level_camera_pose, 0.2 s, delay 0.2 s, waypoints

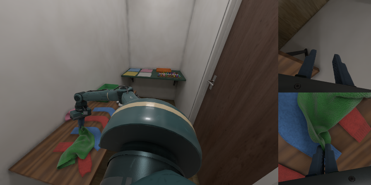R -392 500 443, -16 96 -24, -53 -29 -80, 4. L -424 383 -11, -43 90 3, -83 -38 -42, 35. Base. Head -80 29. Camera 1366, 0 48 88, 100 0 0
R402625361484596476447471420004 L394596247457590503417462458035 B500500500 E500500

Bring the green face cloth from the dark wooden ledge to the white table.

R404615356484596476446471421006 L394596247457590503418462458035 E501500
